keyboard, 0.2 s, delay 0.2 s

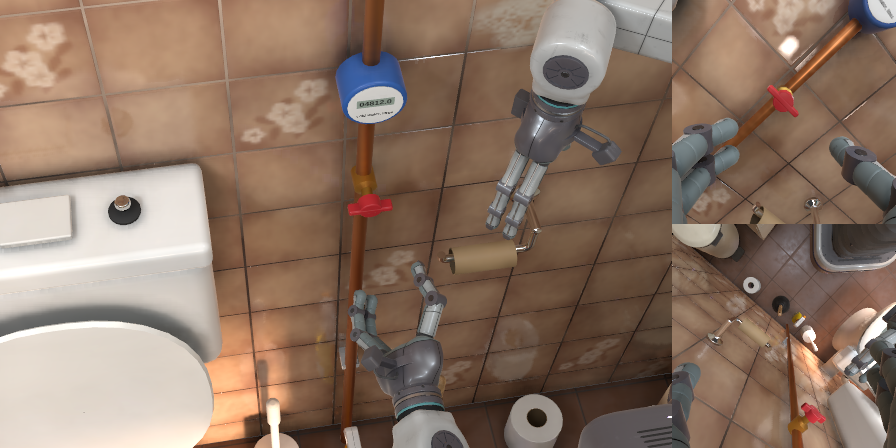R 255 1086 760, 0 100 0, -58 0 -82, 126, tips 0 -75 146, 12 74 147, -12 74 147. L 95 1254 706, -17 0 99, 72 -68 12, 70, tips 0 44 145, 12 -43 147, -12 -43 146. Camera 2200, 2 84 54, 100 -2 0

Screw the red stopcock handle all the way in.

-
